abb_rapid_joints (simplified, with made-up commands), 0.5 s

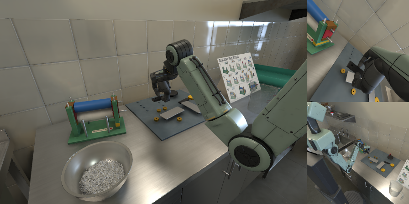R joints 10 10 126 -17 -97 5, 561 -139 151, -2 -15 -99, 89 -44 5, 8, tips 22 37 128, 24 75 130, 8 54 76, -13 51 67. Torso joints 750. Base. Camera 209 378 448, 55 -71 -45, -79 -61 -2
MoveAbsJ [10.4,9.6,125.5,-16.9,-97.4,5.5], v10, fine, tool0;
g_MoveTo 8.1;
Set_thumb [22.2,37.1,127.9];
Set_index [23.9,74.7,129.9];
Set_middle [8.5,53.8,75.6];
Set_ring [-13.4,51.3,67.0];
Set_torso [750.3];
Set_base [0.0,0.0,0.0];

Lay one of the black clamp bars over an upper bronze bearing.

MoveAbsJ [7.0,25.8,115.0,-7.3,-103.8,-10.5], v300, fine, tool0;
g_MoveTo 0.0;
Set_thumb [22.7,41.7,126.0];
Set_index [24.7,69.8,127.9];
Set_middle [8.5,53.9,75.5];
Set_ring [-13.4,51.3,66.9];
